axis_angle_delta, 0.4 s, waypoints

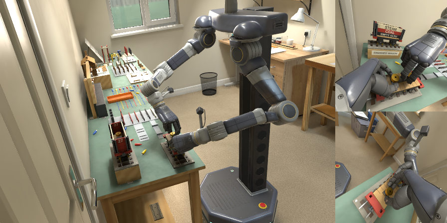R 426 148 96, 0 0 -100, -38 92 0, 30, tips 15 24 124, 24 69 125, 6 69 125, -10 41 66, -22 40 59. L 428 216 81, 2 -78 -63, -100 -1 -2, 9, tips 20 -28 124, 18 -62 124, 6 -43 72, -10 -41 64, -22 -39 58. Base. Camera 692 1175 719, -22 -87 -43, -95 29 -11

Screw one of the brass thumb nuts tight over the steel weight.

right position: 0.1 0.0 -0.1; rotation: -0.17 0.33 -0.93 0.2; gripper: 2.2; thumb: 0.0 0.4 0.0; index: 0.0 -0.4 0.0; middle: 0.0 -0.4 0.0; ring: 0.0 0.0 0.0; little: 0.0 0.0 0.0
left position: -0.2 0.0 -1.4; rotation: 0.75 0.42 -0.51 1.8; gripper: 1.3; thumb: -0.5 0.1 0.0; index: -0.3 -0.5 0.2; middle: 0.0 0.0 0.0; ring: 0.1 0.0 -0.1; little: 0.0 0.0 0.0
base: 0.0 0.0 0.0
